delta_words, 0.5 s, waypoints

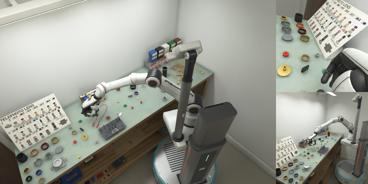R -464 1194 895, -1 97 -22, -100 1 6, 6, tips 24 47 154, 25 87 157, 9 62 105, -14 57 93, -30 56 84. Base. Camera 2110, -5 72 69, 100 7 0

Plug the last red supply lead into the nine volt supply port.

R left 2 down 69 near 2 tipaway 0t500500500i500500500m500500500r500501500l500500500 B500500500
